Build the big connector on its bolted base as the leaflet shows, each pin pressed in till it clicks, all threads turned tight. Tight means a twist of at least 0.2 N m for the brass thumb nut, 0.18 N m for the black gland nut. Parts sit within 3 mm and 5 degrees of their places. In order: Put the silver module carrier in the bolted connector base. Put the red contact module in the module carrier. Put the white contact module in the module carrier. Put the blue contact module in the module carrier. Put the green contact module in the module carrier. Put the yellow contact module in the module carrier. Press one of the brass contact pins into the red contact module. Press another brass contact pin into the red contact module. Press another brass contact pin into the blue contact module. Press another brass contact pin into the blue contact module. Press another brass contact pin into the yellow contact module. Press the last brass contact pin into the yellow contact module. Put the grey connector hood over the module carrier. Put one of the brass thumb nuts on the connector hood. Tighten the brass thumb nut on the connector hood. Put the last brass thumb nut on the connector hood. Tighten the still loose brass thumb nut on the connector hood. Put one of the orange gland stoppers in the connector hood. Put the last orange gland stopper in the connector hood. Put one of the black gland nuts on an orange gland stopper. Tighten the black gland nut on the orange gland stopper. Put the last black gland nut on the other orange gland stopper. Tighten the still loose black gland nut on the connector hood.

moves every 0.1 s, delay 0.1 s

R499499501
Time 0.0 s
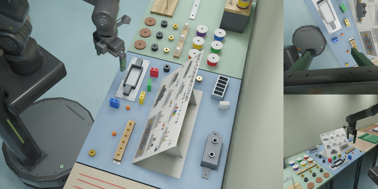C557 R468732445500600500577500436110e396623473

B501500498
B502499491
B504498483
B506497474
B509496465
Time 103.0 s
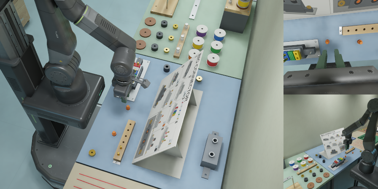C557 R480772422499600502470501405019e430643451

R495511439
R495511440
R496511446
R496510453499499500500
R497509465
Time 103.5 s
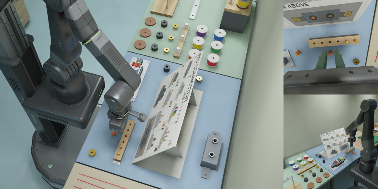C557 R478777392500600501470501405019e443647436

R497508476
R499505488
hold
hold
hold
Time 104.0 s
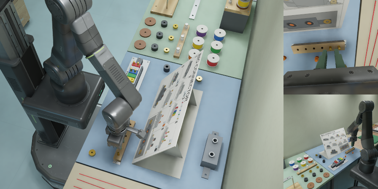C557 R478780383500600500470500404019e446649431

hold
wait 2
R499499502
hold
hold
R500500500
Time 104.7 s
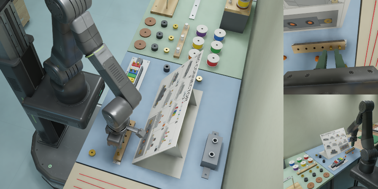C557 R477780383500600500470500404019e446649432

hold
R500504500
R500512501
R500517501
R500518500
R499514500
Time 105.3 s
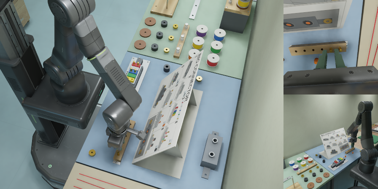C557 R478785383499600500470500404019e450651428

hold
hold
R500499501
R500500501500500499481
hold
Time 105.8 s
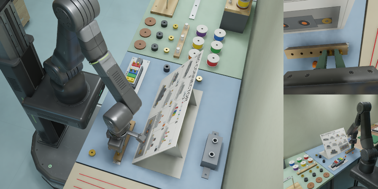C557 R478788383500600500470500404019e452652427

hold
hold
hold
hold
hold
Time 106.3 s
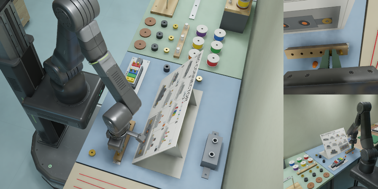C557 R477788383500600500470500404006e451652426

hold
R500488501
R500478502
R500475507
R501479515
R504484533
R506488551
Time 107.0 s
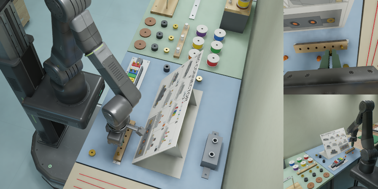C557 R478778388500600500470500405006e443647437

R507490561500501500500
R507492564
R508493564
R508494564
R507495565
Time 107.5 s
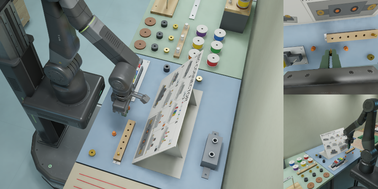C557 R482773420500600499469499405006e430643452

R507496565
R508497562
R507499558
R506500547
R504502535501501500500
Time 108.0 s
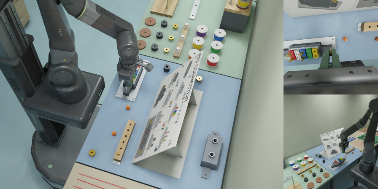C557 R485772453500600499470499405006e425643457

R503505523
R502507514
R501505506
hold
R500500500
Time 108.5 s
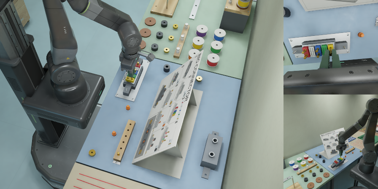C557 R486774462500600500469500405006e429643459

hold
hold
hold
R500500499
hold
R500500499
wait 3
R500502500
R500504500
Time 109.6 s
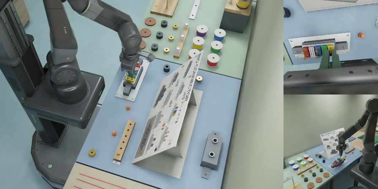C557 R486775462500600500469500405006e429643459

R500505500
R500505499
R499505499
R499505500
R500506500
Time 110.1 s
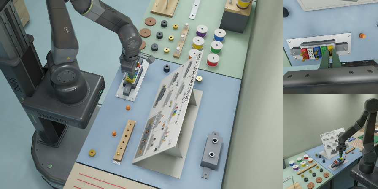C557 R486777462500600500469500405006e432644460

R500506500
R500506500
R500506500
R500507500
R500508500
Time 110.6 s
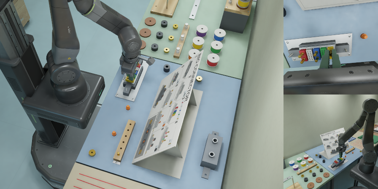C557 R486780462500600500469500405006e435644461

R500508500
R500506500
hold
R500503500
R500501500
R500498500
hold
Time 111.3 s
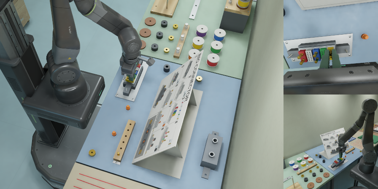C557 R486780462500600500469500405006e436644461

hold
hold
R500501499
R500502499500500500510
R500501500500500500506
hold
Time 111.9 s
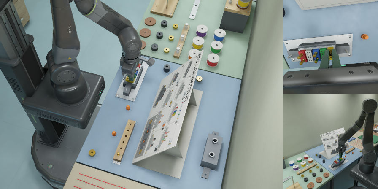C557 R486781462500600500469500405006e436644461

hold
hold
hold
R499498499
R499489497
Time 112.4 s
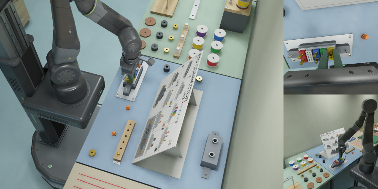C557 R486781462500600500469500405012e436644461

R499479492
R496479473
R493484453500500500507
R491489441
R491491436
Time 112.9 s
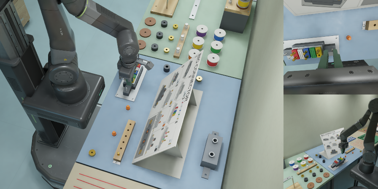C557 R484771444500600500469501405012e425643455

R491495435
R491499435499499500500
R491506435
R492511434
R491513434
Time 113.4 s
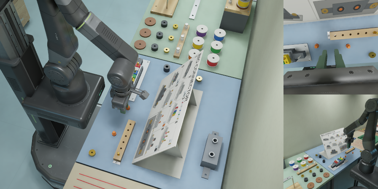C557 R480772409501600501470501405019e433644448

R491512435
R491512440
R492512447
R494511459
R496509472
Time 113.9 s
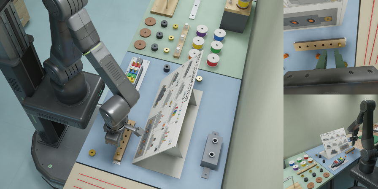C557 R476778380501600501470501405019e444649430

R498506486
hold
hold
hold
hold
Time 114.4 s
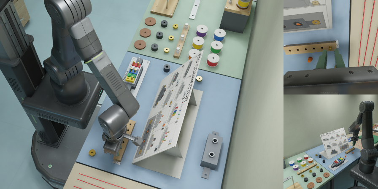C557 R475780376500600500470500405019e446650428

hold
R500499502
hold
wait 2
R500508501
R500516501
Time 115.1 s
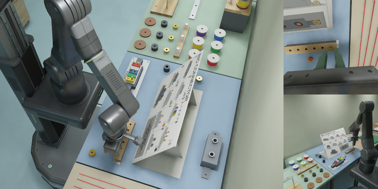C557 R475781377500600500470500405019e447650427

R500519501
R500516501500499500500
R500510501
R500503500500500500500
hold
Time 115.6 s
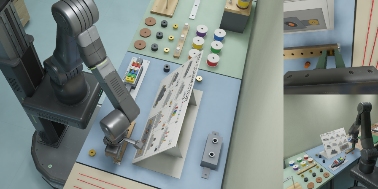C557 R475788377500600500470500405019e451653423

R500499501500500500481
R500499501
hold
hold
hold
hold
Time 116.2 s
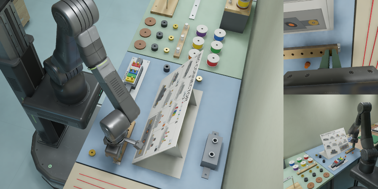C557 R476788377500600500470500405006e451653423

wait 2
R499489501
R500480503
R501479515
R502483531
R504485546
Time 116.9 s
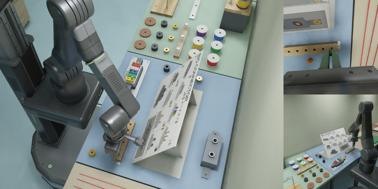C557 R476781381500600500470500405006e445649431

R505487556500501500500
R505489561
R504489561
R504490561
R504491561
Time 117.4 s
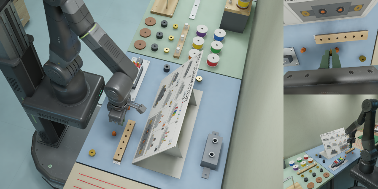C557 R478775411500600499469499405006e432644450

R505492561
R505492561
R505493560
R505493558
R504495550
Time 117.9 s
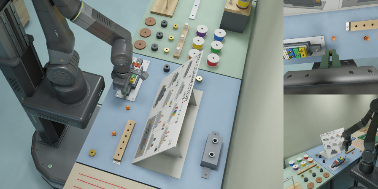C557 R480770443500600499470499405006e419643455

R503496540
R503498531501501500500
R503500524
R502503517
R502507511501500500500
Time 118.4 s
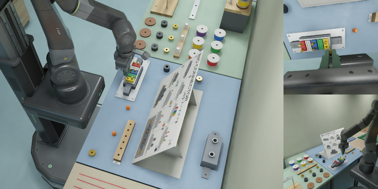C557 R481769460500600499469499405006e419643455

R501511505
R500512501
R500508500
hold
hold
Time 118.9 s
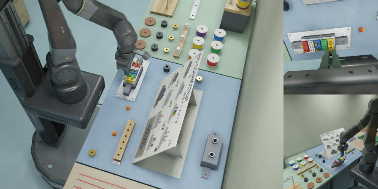C557 R482774463500600500469500405006e425643457

hold
hold
hold
R500500499
hold
R500500499
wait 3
R500502499
R500504499
R500505499
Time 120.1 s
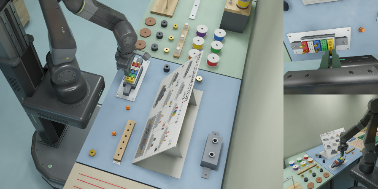C557 R482775463500600500469500405006e426643458

R500505500
R500506500
R499506500
R500505500
R500505500
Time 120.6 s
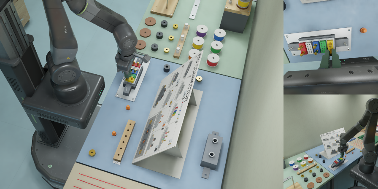C557 R482778463500600500469500405006e429643459

R500506500
R500507500
R500507500
R500507500
R500508499
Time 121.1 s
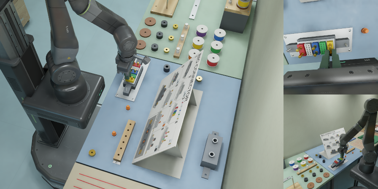C557 R482780463500600500469500405006e432643460

hold
hold
R500503500
R500501500
R500498500
hold
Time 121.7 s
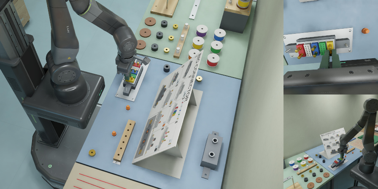C557 R482781463500600500469500405006e432644460

hold
hold
R500501500
R500502500500500500510
R500501499500500500506
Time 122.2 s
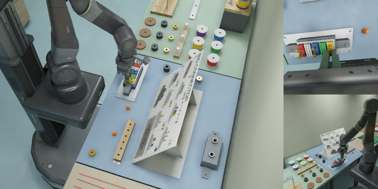C557 R482781463500600500469500405006e433644461

hold
hold
R499498500
R500488499
R503477497500501500500
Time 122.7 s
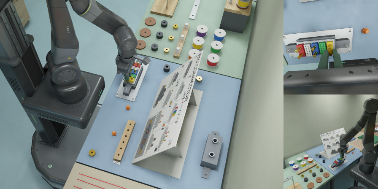C557 R482779463500600500469500405012e430643460

R511467488500506501500
R520460479501511501540
R527457473501514502540
R530457470501515502540
R533458469501515502540
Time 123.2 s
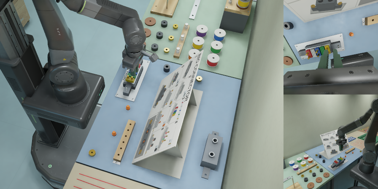C557 R491760454498600502453501412018e421643455

R534458469501515502540
R535460469501515502521
R536461468501516502500
R538463468501516502500
R540465468501515502500
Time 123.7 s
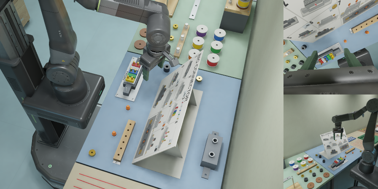C557 R512736435495600506428501431072e432643454

R541467467501516502500
R542470467501517501500
R544474466502517501500
R545479464502518501500
R546487462502520501500
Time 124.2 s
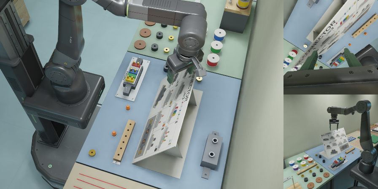C557 R535720417495599511410500456072e454649447

R546496461502521501500
R543511461502522501500
R539525462502522500500
R531538466502520499500
R524548470502519499500
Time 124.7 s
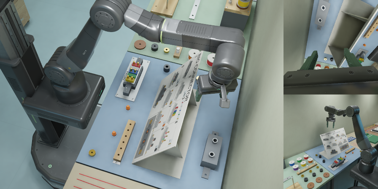C557 R557728396499599517400500494072e477663433

R518554474502517499500
R514556478501515499500
R509554481501513499500
R506551484501512499500
R504546487501510500500
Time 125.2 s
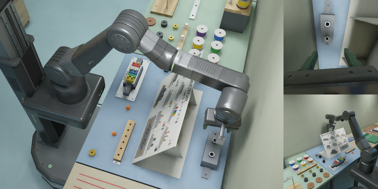C557 R564757384504598520402500522072e488674424

R503540490500508500500
R501532493500506499500
R500524495500504499500
R500512497
R500504500
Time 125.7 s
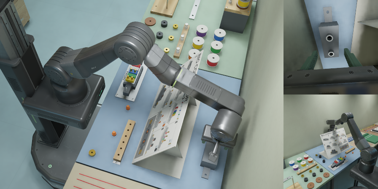C557 R566773380507598520405500531072e492680420

R499499501
hold
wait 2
R499498501
R499498502
hold
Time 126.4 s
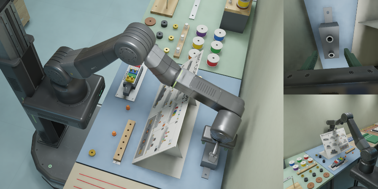C557 R565773380507598520405500531072e492680420

hold
hold
R499508501
R500517501
R500521501
R500521501
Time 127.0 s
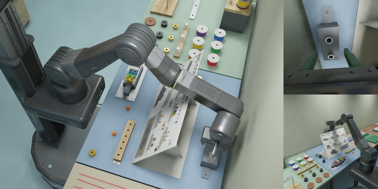C557 R566778381507598520405500531072e494682419

R499521501
R499518501
R499510500
R499503500
hold
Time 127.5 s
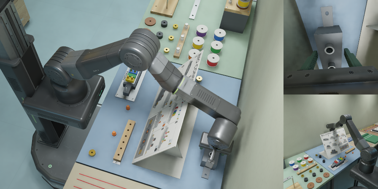C557 R566787381507598520405500531072e496685418

R499499501500500500460
R500499501500500500460
R500499501500500500460
hold
hold
R499499500500500500460
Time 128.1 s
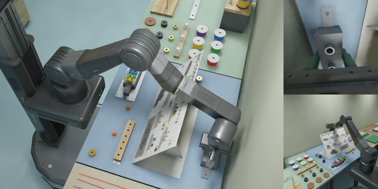C557 R566787381506598520405500531056e496685418

R499499500500500500490
R499499501500500500490
R499499501500500500490
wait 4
R499486502
R499471504
R498460507
R498456510
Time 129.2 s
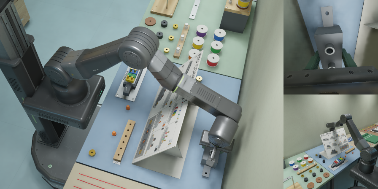C557 R565779382506598520405500531056e493680420

R497450514
R496445517
R495442520
R493440521
R491439523
